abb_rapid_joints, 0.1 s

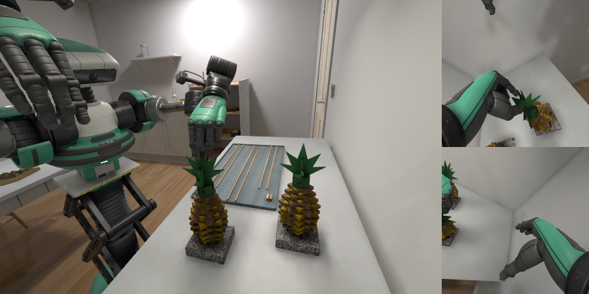R joints 120 48 -69 83 -101 99 -147, 548 -248 429, 0 0 -100, 100 0 0, 96, tips 15 -12 123, 21 106 124, 4 106 125, -13 107 122, -28 104 102. L joints 99 17 -65 60 103 -79 -24, 585 -14 287, -8 -10 -99, -35 94 -7, 10, tips 16 -29 125, 15 -64 126, 6 -43 74, -10 -40 66, -21 -39 59. Torso joints 252. Base. Camera 887 -351 468, -54 76 -35, 83 56 -7
T_ROB_R: MoveAbsJ [119.5,47.5,-69.3,83.4,-100.8,98.7,-146.6], vmax, fine, tool0;
T_ROB_R: g_MoveTo 96.0;
T_ROB_R: Set_thumb [15.0,-12.0,123.1];
T_ROB_R: Set_index [21.1,105.6,124.2];
T_ROB_R: Set_middle [4.0,106.3,125.3];
T_ROB_R: Set_ring [-12.5,106.7,121.6];
T_ROB_R: Set_little [-28.1,104.4,102.2];
T_ROB_L: MoveAbsJ [99.3,17.5,-64.9,59.7,102.6,-79.5,-24.5], vmax, fine, tool0;
T_ROB_L: g_MoveTo 9.8;
T_ROB_L: Set_thumb [15.6,-28.9,124.6];
T_ROB_L: Set_index [15.2,-64.2,125.6];
T_ROB_L: Set_middle [6.0,-43.3,73.9];
T_ROB_L: Set_ring [-9.7,-40.3,66.1];
T_ROB_L: Set_little [-21.5,-38.6,59.1];
Set_torso [252.0];
Set_base [0.0,0.0,0.0];

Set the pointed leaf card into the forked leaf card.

T_ROB_R: Set_thumb [14.9,-12.0,123.1];
T_ROB_L: MoveAbsJ [99.7,19.3,-65.8,64.5,99.4,-77.1,-23.3], vmax, fine, tool0;
T_ROB_L: Set_thumb [15.7,-28.8,124.6];
T_ROB_L: Set_index [15.6,-63.9,125.6];
T_ROB_L: Set_middle [5.7,-43.5,73.4];
T_ROB_L: Set_ring [-9.8,-40.4,66.2];
T_ROB_L: Set_little [-20.9,-38.7,58.2];
Set_base [0.0,0.1,0.0];
